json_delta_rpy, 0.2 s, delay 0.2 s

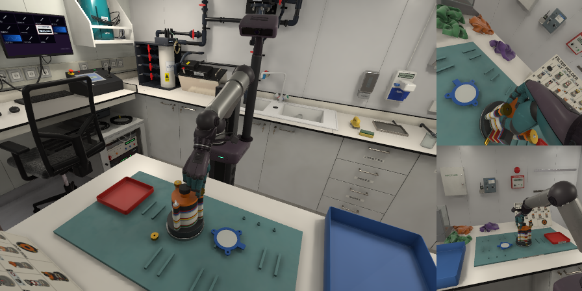R 595 203 182, 0 0 -100, 98 20 0, 17, tips 15 25 124, 16 69 125, 6 43 73, -10 40 65, -21 39 59. Base. Camera 1087 473 661, -81 -35 -47, -43 90 6

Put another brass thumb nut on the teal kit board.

{"arm": {"position": {"x": 0.2, "y": 0.4, "z": -0.1}, "rotation": {"roll": 0.0, "pitch": -0.2, "yaw": -0.6}, "grip": 0.00, "thumb": {"thumb_x": 0.1, "thumb_y": 1.1, "thumb_z": -1.1}, "index": {"index_x": -0.1, "index_y": -1.5, "index_z": -1.4}, "little": {"little_x": 0.0, "little_y": 0.5, "little_z": 1.5}}}
